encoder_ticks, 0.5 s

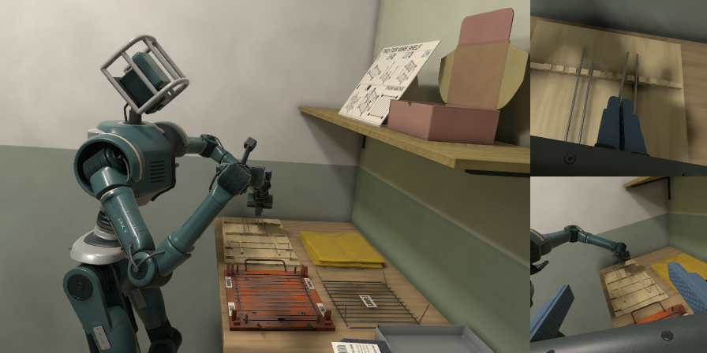R joints 39 28 3 108 -65 89 -34, 417 -148 442, -2 100 -9, 100 1 0, 110. L joints 66 78 -94 91 -133 84 125, 365 613 92, -11 64 -76, 99 16 -1, 2. Torso joints 449. Base. Camera 600 -1332 691, -11 97 -21, 99 13 9
2491,2367,2080,3271,1312,3063,1662,110,2799,2938,981,3088,539,3001,3466,2,449,0,0,2048

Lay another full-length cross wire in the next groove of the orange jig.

2491,2367,2080,3272,1312,3063,1662,110,2789,2851,994,3244,464,3081,3502,0,449,0,0,2048
